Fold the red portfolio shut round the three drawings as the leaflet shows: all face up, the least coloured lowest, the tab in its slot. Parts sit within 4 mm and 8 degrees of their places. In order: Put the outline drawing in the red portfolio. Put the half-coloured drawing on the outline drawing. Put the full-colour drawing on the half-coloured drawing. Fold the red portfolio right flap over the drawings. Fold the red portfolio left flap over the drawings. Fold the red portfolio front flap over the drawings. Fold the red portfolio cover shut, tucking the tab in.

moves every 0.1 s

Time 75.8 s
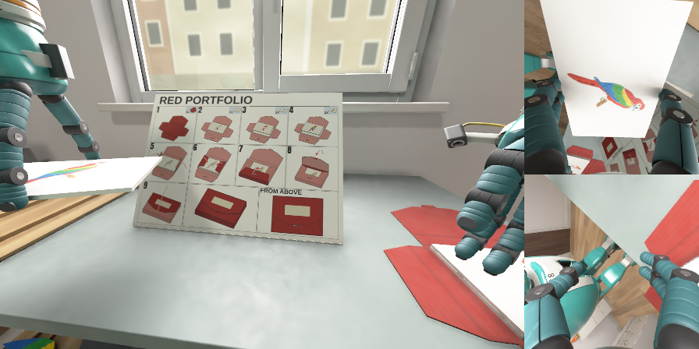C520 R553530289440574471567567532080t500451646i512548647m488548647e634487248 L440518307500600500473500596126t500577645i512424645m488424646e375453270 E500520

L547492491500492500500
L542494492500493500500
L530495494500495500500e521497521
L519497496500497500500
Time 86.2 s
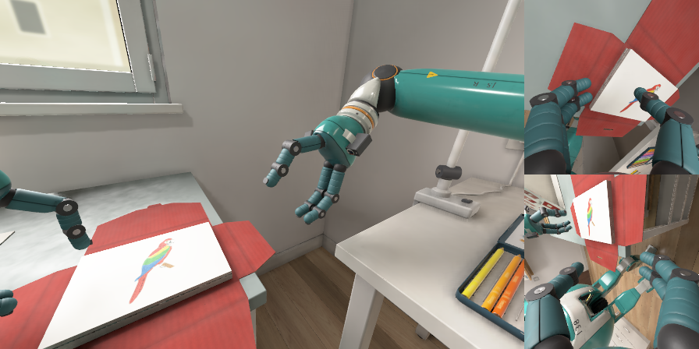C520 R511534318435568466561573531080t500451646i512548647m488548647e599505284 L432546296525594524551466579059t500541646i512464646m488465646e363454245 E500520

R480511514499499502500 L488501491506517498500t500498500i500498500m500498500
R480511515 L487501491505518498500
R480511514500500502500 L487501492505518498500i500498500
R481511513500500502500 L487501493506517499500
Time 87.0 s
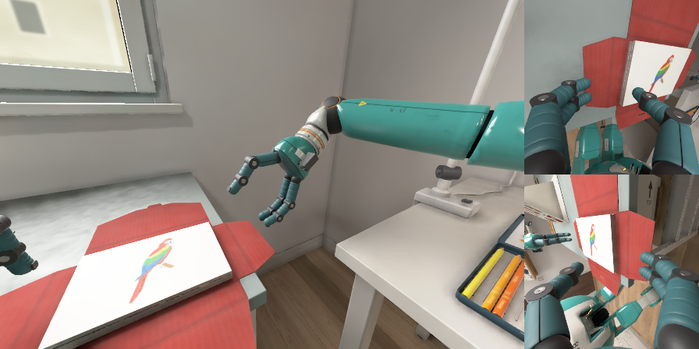C520 R497542329433564464557577530080t500451646i512548647m488548647e581507291 L423546290540589522578455544058t500539645i512463646m488463646e363447232 E500520

R499500501500500500500
L500500500
hold
L500500500500501500500
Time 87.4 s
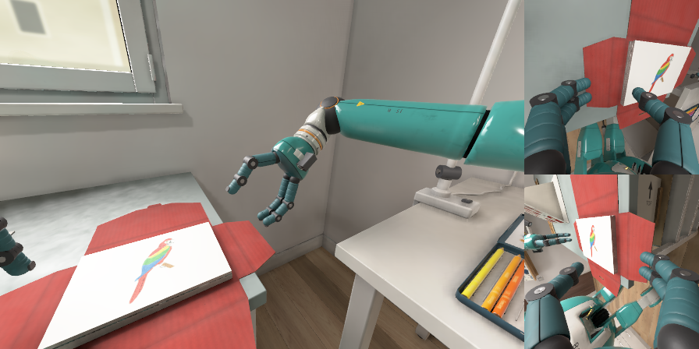C520 R496542329433564464557577530080t500451646i512548647m488548647e581507291 L422546290540589522578455543058t500539645i512463646m488463646e363446232 E500520

hold
L500500500
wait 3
R485503490 L498509498499501500500
R471507481500499500500 L496517496
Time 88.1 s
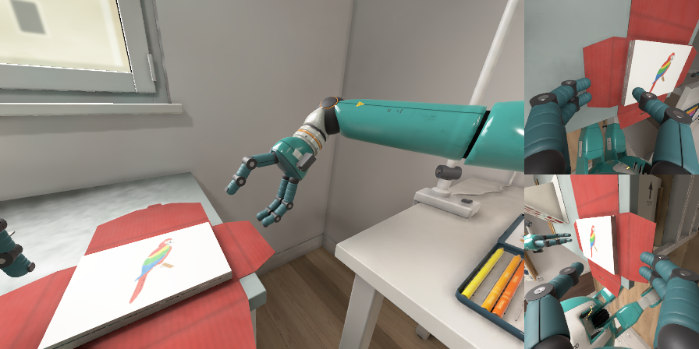C520 R494543328432564464557577530080t500451646i512548647m488548647e580508291 L422548289540589521579455542058t500539645i512463646m488463646e362447232 E500520

R467510479 L498517498500501500500
R471511483 L501513500
R483515490 L503507502
R493515496 L503503502
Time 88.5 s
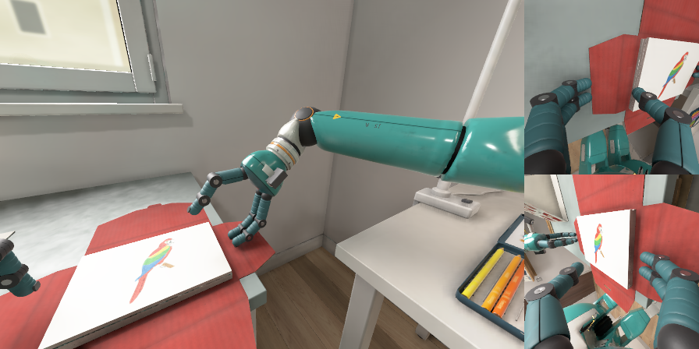C520 R482548321433564463556577531080t500451646i512548647m488548647e574512290 L422553289540589521579455541057t500539645i512464646m488464646e362450236 E500520

R498510499 L505502503i500498501
Rm500502500 L506502503m500498501
Ri500505500m500504500 L505501503i500497501
R497505498m500505500 L506501503
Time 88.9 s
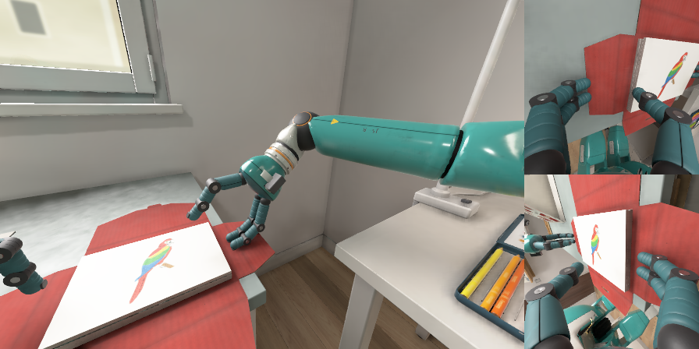C520 R482549321433565464557576531076t500451646i512544646m488544647e574512290 L423553290539590521579456542059t500539645i512462646m488462646e362451237 E500520

R496505498i500507500m500506500 L505500503i500499501
R496505498m500507500 L505498502
R496505498i500508500 L504496502
R497505497i500509500m500508500 L504495502i500503501m500503500
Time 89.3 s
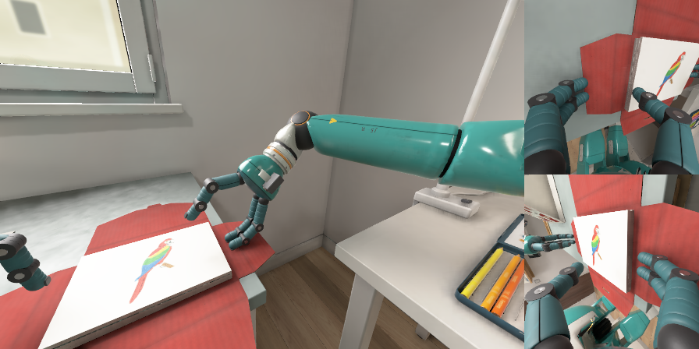C520 R481549321433565464557576531077t500451646i512545646m488545646e574512290 L424552290539590520579456542063t500539645i512459647m488459647e362451237 E500520

Ri500509500m500508500 L504493503i500505500m500505500
R498506498i500509500m500508500 L504492503i500506500m500506500
R498506498i500509500m500508500 L505492503i500508499m500508499
Ri500509500m500509500 L506493503i500509499m500509499
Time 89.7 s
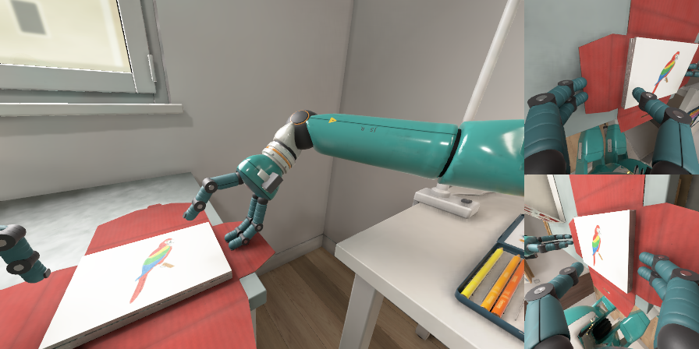C520 R481549321433565464557576532079t500451646i512546646m488547646e574512290 L425549291539590520579456542064t500539646i512457647m488457647e362449236 E500520

Ri500509500 L507493504i500510499m500510499
Ri500509500 L508492505i500511499m500511499
Ri500509500 L510492506i500512499m500512499
Rm500508500 L512492507i500513499m500513499
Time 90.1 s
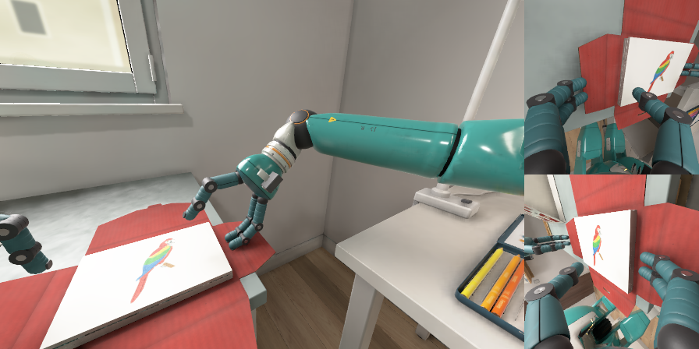C520 R481549321434566464558575532080t500451646i512548646m488548646e574512291 L426546291538590520580457542064t500539646i512457647m488457647e363449236 E500520

Ri500509501 L513493507501501498500i500515499m500514499
R499506499 L513494507i500515499m500515498
R501499500 L507499504i500515499m500515498
R506492503i500509500 L500505500501501498500i500513499
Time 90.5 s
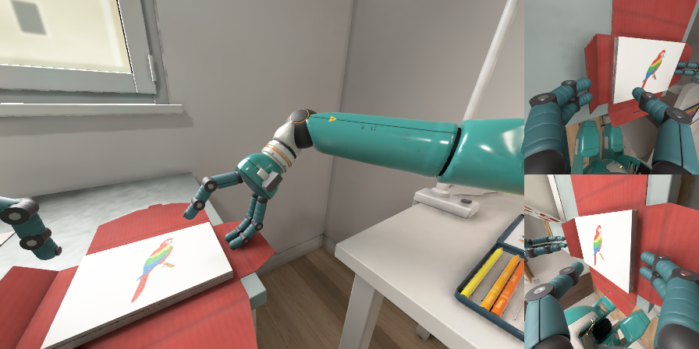C520 R481548321434566464557575532081t500451646i512549647m488549647e574512291 L428543293538590520580457542057t500539646i512464646m488465646e363449237 E500520

R518489509m500505500 L493508496497501503500m500503500
R529490515i500501499m500498500 L491506496494500509500i500501500m500493501
R538494513i500494500m500494500 L496500504493500514500i500493501m500491502
R539498507i500493500 L502495512492501515500i500490501m500492501
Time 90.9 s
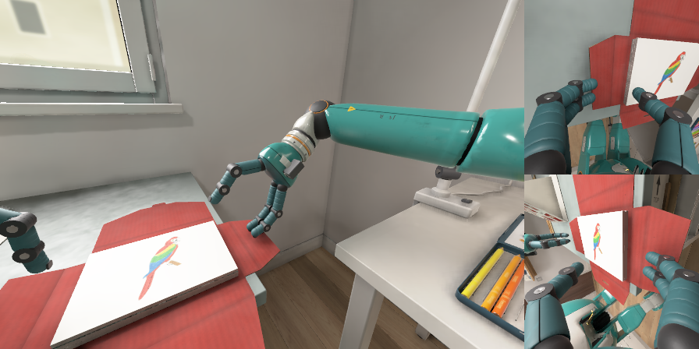C520 R492544325433565463557576531086t500451646i512554647m488553646e580509290 L426545292527595513585470544053t500539646i512471646m488467646e363451240 E500520

R525500503i500494500 L503495511495501510500
Rm500498500
hold
R499500499
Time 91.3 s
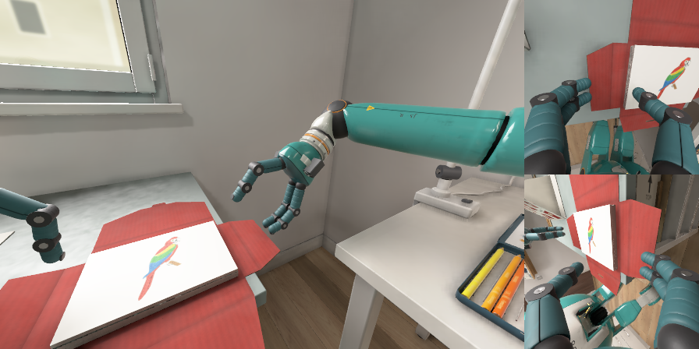C520 R499544326433564463556577531081t500450646i512549647m488549646e584509289 L426544295518598509587479545058t500539646i512464646m488463646e364453246 E500520

hold
hold
hold
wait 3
Lt500505502i500494502m500494502
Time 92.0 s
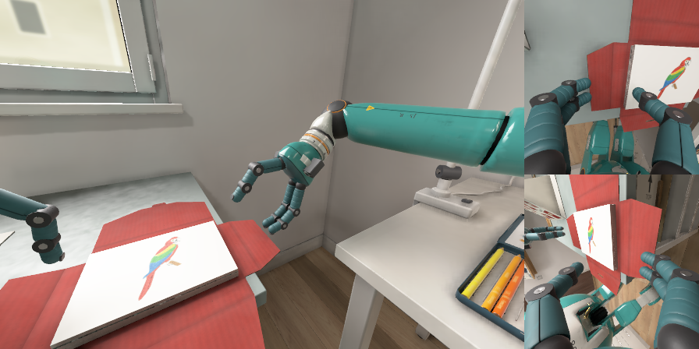C520 R499544325433564463556577531081t500450646i512549647m488549646e584509289 L426544294518598509587479545059t500539646i512463646m488463646e364453246 E500520

Lt500517503i500484503m500483503
Lt500528502i500471502m500471502
Lt500530498i500470499m500471499
Li500480498
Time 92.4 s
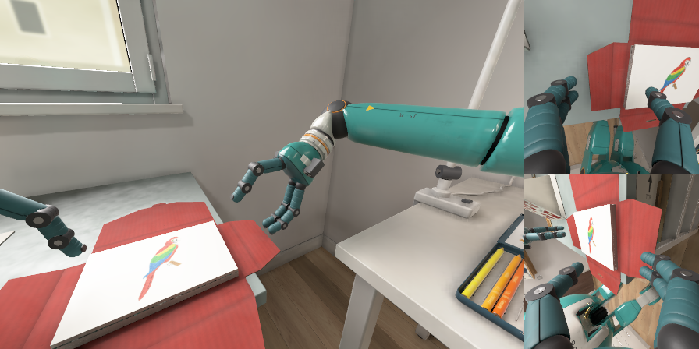C520 R499544325433564463556577531081t500450646i512549647m488549646e584509289 L426544294518598509587479545110t500564648i512438649m488437649e364453246 E500520

Li500488497m500489497
Lt500505499
Lt500502500i500497499
Lt500501500
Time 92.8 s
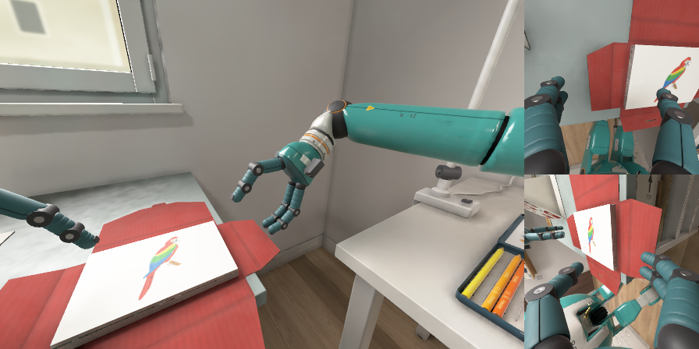C520 R499544325433564463556577531081t500450646i512549647m488549646e584509289 L426544294518598509587479545126t500575646i512426647m488427647e364453246 E500520

R502502499500500501500 L500501502499500501500e502499505
R512510495498500504500 L503509515497499506500e507509527
R521519491496500507500 L506516528495499510500
R516523493497500506500 L508518523494500511500
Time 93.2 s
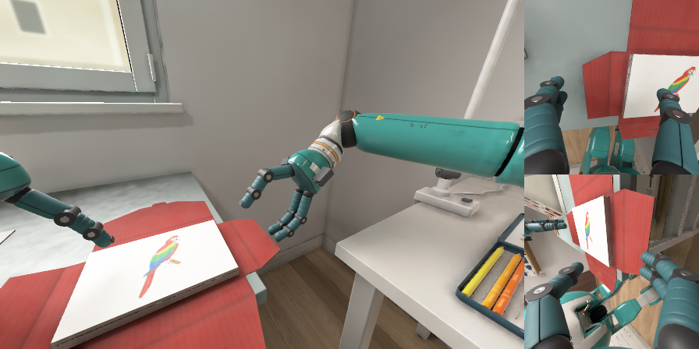C520 R503547323430560461552580529081t500450646i512549647m488549646e588512286 L427547301511599505588488546126t500575646i512426647m488427647e367457256 E500520

R503521496 L507516511495501511500
R489513493 L503513503497500508500
R484504491 L500510500498500505500
R488493493 L499507499
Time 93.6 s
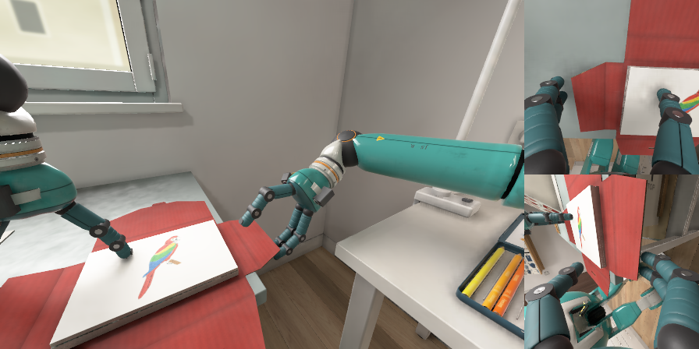C520 R501553320428557461550582528081t500450646i512549647m488549646e587516284 L429552303499600500588501547126t500576645i512426647m488427647e372463267 E500520

R494484497 L499506499499500501500
R496478499 L499506499t500498501
R495475498
R491475496 Lt500497501
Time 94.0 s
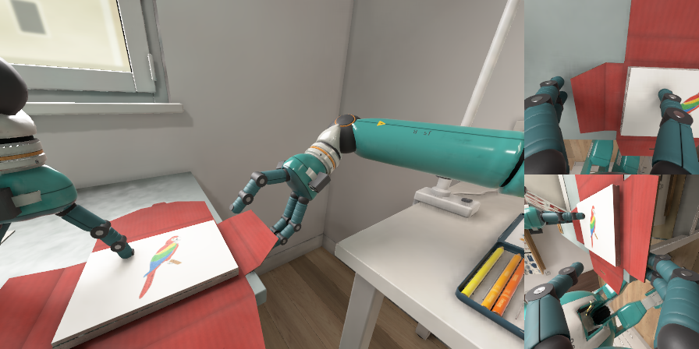C520 R498545319428558461550582528081t500450646i512549647m488549646e588513285 L429553304500600500588500547126t500577645i512426647m488427647e371463267 E500520

R487477493i500499500m500499500 Lt500496501
R483482491500500498500
R480486490501500496500m500498500 Lt500496502
R477491488503500495500i500498500
